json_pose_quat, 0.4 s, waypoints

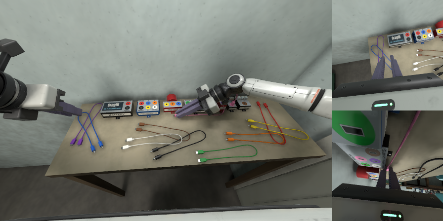R 497 -78 897, -4 78 -62, -100 -5 0, 9. L 411 291 1034, 47 0 -88, 0 -100 -1, 21. Base. Head -2 50. Camera 147 -3 1339, 65 -3 -76, -4 -100 0
{"right": {"position": [0.497, -0.078, 0.897], "rotation": [0.302, -0.651, 0.621, 0.316], "gripper": 0.009}, "left": {"position": [0.411, 0.291, 1.034], "rotation": [0.002, -0.971, 0.002, -0.241], "gripper": 0.021}, "base": [0.000, 0.000, 0.000], "head": [-0.040, 0.869]}

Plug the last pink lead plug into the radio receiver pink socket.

{"right": {"position": [0.497, -0.078, 0.905], "rotation": [0.302, -0.651, 0.622, 0.315], "gripper": 0.000}}
